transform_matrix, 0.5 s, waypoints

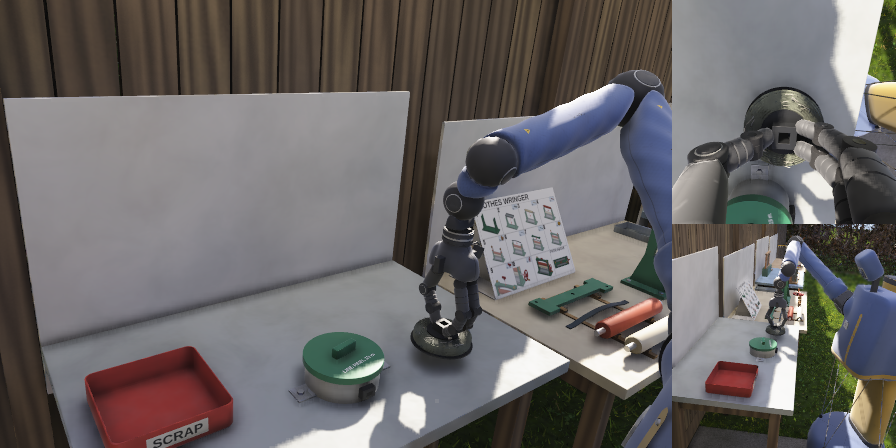R 526 -266 94, 1 0 -100, -94 34 0, 26, tips 0 -24 176, 15 24 178, -15 24 178. Base. Camera 173 678 652, 53 -78 -35, -81 -58 6
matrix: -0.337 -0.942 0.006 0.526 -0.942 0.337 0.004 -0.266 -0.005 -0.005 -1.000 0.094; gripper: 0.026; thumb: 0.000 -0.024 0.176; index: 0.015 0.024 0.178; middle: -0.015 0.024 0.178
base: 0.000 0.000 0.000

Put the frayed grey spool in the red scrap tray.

matrix: -0.337 -0.941 0.005 0.576 -0.941 0.337 0.002 -0.187 -0.003 -0.004 -1.000 0.162; gripper: 0.011; thumb: 0.000 0.000 0.165; index: 0.015 0.003 0.171; middle: -0.015 0.004 0.171
base: 0.000 0.000 0.001
